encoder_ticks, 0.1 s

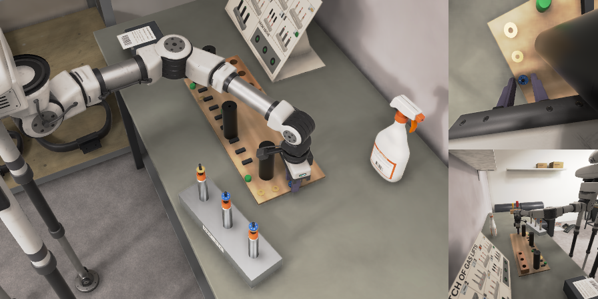R joints -13 86 100 76 91 80 126, 789 -251 22, 0 0 -100, 16 99 0, 32. Torso joints 654. Base. Camera 318 -953 1209, 23 58 -78, 91 -42 -4
1897,3030,3182,2912,3086,2956,3483,32,654,0,0,2048

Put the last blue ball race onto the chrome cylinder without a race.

1897,3030,3182,2913,3086,2956,3482,15,654,0,0,2048
